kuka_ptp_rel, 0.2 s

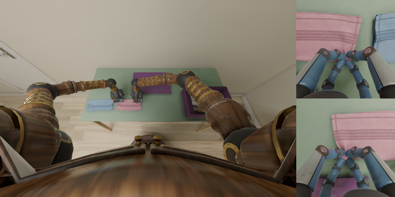R joints 4 62 -112 68 74 -62 27, 587 108 821, -7 1 -100, 71 71 -4, 11, tips 0 -17 176, 13 -1 174, -1 14 174, -13 1 173. L joints 52 68 -126 87 71 -57 2, 588 308 820, -7 -2 -100, -71 71 3, 9, tips 0 16 174, 11 -1 172, 0 -13 173, -12 -1 172. Torso joints 560. Base. Head 0 62. Camera 102 3 1785, 46 0 -89, 0 -100 0

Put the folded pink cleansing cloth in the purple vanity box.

R: PTP_REL {A1 0.46, A2 0.44, A3 0.11, A4 1.07, A5 -0.12, A6 -0.50, A7 0.47}
R: GRIP(0.0)
L: PTP_REL {A1 0.37, A2 0.51, A3 0.16, A4 1.07, A5 -0.06, A6 -0.44, A7 0.45}
L: GRIP(0.0)
